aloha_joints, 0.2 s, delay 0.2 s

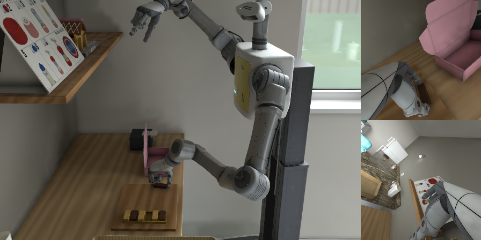R joints 127 53 -82 118 70 -51 59, 558 99 1510, 46 14 -87, 53 75 40, 68, tips 9 -6 134, 17 108 136, 7 47 80, -10 44 72. L joints 21 42 -60 121 13 -62 60, 499 100 872, -6 -16 -98, -94 33 0, 34, tips 13 -15 134, 17 -84 136, 7 -47 75, -11 -43 66. Torso joints 844. Base. Camera 662 1626 1784, -15 -92 -37, -99 17 -1
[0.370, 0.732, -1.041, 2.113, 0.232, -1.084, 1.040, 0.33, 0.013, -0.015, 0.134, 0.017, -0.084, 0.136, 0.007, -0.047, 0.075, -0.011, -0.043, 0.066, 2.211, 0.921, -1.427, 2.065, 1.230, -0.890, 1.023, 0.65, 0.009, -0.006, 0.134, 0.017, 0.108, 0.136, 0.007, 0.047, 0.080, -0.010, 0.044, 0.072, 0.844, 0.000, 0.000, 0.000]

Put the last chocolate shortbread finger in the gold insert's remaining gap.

[0.389, 0.749, -1.030, 2.155, 0.262, -1.118, 1.041, 0.19, 0.014, -0.027, 0.133, 0.017, -0.072, 0.134, 0.007, -0.047, 0.070, -0.011, -0.045, 0.062, 2.211, 0.921, -1.427, 2.065, 1.229, -0.890, 1.023, 0.65, 0.010, -0.006, 0.134, 0.017, 0.108, 0.136, 0.006, 0.047, 0.080, -0.011, 0.043, 0.072, 0.844, 0.000, 0.000, 0.000]
